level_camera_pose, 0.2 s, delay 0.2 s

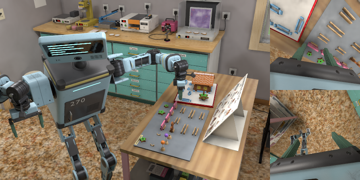R -524 751 1008, 0 100 0, -83 0 -56, 110. L 257 903 1531, 1 100 1, -5 1 -100, 61. Base. Camera 1012, -2 49 87, 100 4 0
R369688502500600500417500444110 L564726633501600501495501400061 B500500500

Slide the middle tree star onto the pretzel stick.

L543730622500600500503500400061
